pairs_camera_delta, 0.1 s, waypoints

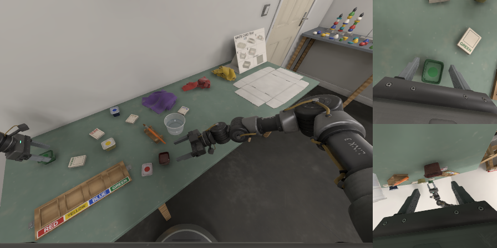R -40 120 645, -89 40 21, 17 73 -66, 79. L -662 137 667, 34 43 84, 59 60 -55, 74. Base. Head 0 48. Camera 640, 0 -67 -74

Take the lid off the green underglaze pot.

R: position x=+0 y=+0 z=-1 rotation rx=-0.1 ry=+0.4 rz=-0.2 | L: position x=+0 y=+2 z=+4 rotation rx=+0.1 ry=+0.1 rz=+0.2 | base forward=+0 left=+0 turn_left=+0.0 | head pan=-0.5 tilt=+0.0
